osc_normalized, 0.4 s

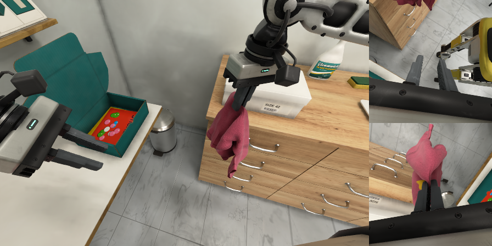R 378 -184 1079, -2 8 -100, -20 98 9, 4. L 282 134 1078, -5 -64 -77, -100 8 0, 29. Base. Head -8 50. Camera 114 -11 1348, 64 -9 -77, -14 -99 0

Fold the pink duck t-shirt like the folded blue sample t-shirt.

[0.002, 0.000, 0.002, 0.000, 0.000, 0.000, 0.98, 0.000, 0.000, 0.000, 0.000, 0.000, 0.000, 0.48, 0.017, 0.000, 0.183, 0.000, 0.000]
